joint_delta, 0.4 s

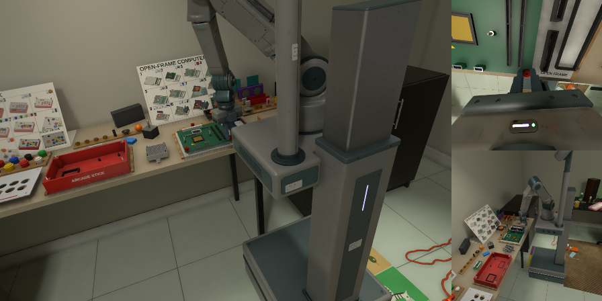R joints -71 39 -38 143 80 23 131, 301 197 42, 0 -1 -100, 17 -99 1, 14. Torso joints 538. Base. Camera -582 492 544, 81 -25 -52, -35 -93 -11

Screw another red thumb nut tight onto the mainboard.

R501500501501502500499515
